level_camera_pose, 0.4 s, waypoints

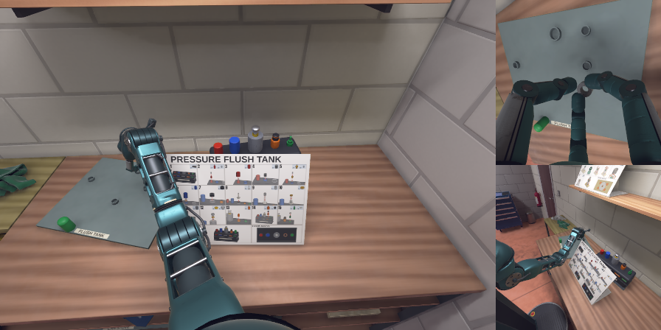R -368 525 548, -28 91 30, 63 41 -66, 14, tips 0 -11 149, 16 9 151, -15 9 151. Base. Camera 691, 0 70 71, 100 0 0
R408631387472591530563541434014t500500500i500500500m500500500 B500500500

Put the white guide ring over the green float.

R439613397476591533554541426000t500500499i490494495m509495495
